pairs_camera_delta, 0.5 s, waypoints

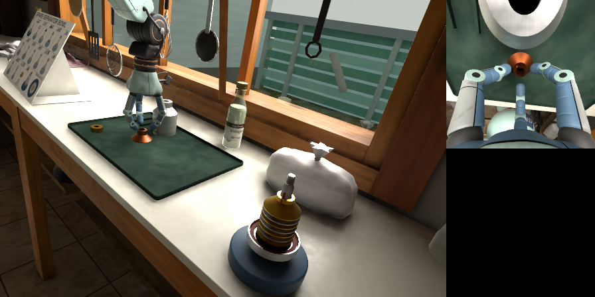R -228 -72 786, -16 90 41, 48 43 -76, 39, tips 0 -27 147, 24 13 147, -24 13 146. Base. Camera 351, 16 -90 -41

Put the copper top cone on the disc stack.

position x=-4 y=+17 z=+8 rotation rx=+0.2 ry=+0.1 rz=-0.2 grip=-1 thumb thumb_x=+0 thumb_y=+0 thumb_z=+0 index index_x=+0 index_y=+0 index_z=+0 middle middle_x=+0 middle_y=+0 middle_z=+0 | base forward=-1 left=+0 turn_left=+0.0
